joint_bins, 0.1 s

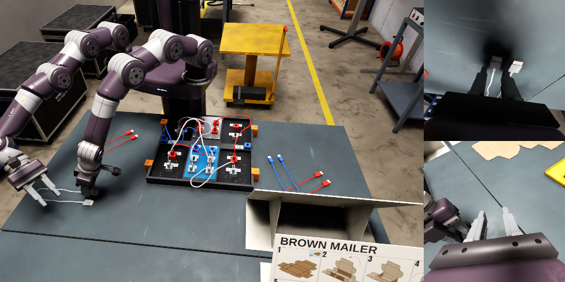R joints 4 81 16 20 -124 -66 -108, 671 -64 128, 19 74 -64, 97 -22 3, 36. L joints -19 65 20 58 35 30 -85, 551 -51 34, 9 -34 -94, 97 26 0, 33. Torso joints 771. Base. Camera 936 586 837, -68 -26 -69, -36 93 0

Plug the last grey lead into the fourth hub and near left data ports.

128 128 128 128 128 128 128 97 128 129 129 128 128 127 126 89 128 128 128 128
